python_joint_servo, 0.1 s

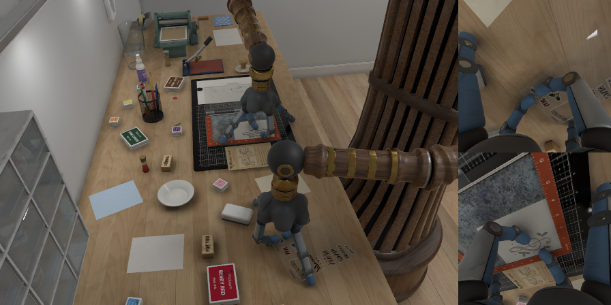R joints 71 65 -132 124 42 -72 -14, 422 -248 14, 5 2 -100, 11 99 3, 30, tips 0 -25 163, 141 0 162, 0 25 163, -141 0 162. L joints 41 41 -85 86 41 -90 33, 655 145 1, 0 0 -100, -99 17 0, 7, tips 0 15 159, 137 0 165, 0 -12 158, -137 0 165. Torso joints 425. Base. Camera 1074 587 809, -41 -65 -64, -83 56 -5
right.servo_j([1.246, 1.140, -2.298, 2.161, 0.741, -1.257, -0.249])
right.gripper.move(0.030)
right.move_thumb(0.000, -0.025, 0.163)
right.move_index(0.141, 0.000, 0.162)
right.move_middle(0.000, 0.025, 0.163)
right.move_ring(-0.141, 0.000, 0.162)
left.servo_j([0.723, 0.718, -1.491, 1.509, 0.713, -1.574, 0.578])
left.gripper.move(0.007)
left.move_thumb(0.000, 0.015, 0.159)
left.move_index(0.137, 0.000, 0.165)
left.move_middle(0.000, -0.012, 0.158)
left.move_ring(-0.137, 0.000, 0.165)
torso.move(0.425)
base.move(0.000, 0.000, 0.000)

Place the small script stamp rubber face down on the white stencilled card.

right.servo_j([1.249, 1.145, -2.295, 2.169, 0.745, -1.260, -0.248])
right.gripper.move(0.034)
right.move_thumb(0.000, -0.027, 0.163)
right.move_index(0.141, 0.000, 0.163)
right.move_middle(0.000, 0.026, 0.163)
right.move_ring(-0.140, 0.000, 0.162)
left.servo_j([0.722, 0.718, -1.492, 1.506, 0.712, -1.572, 0.578])
left.gripper.move(0.005)
left.move_thumb(0.000, 0.014, 0.160)
left.move_index(0.130, 0.000, 0.169)
left.move_middle(0.000, -0.011, 0.158)
left.move_ring(-0.130, 0.000, 0.170)
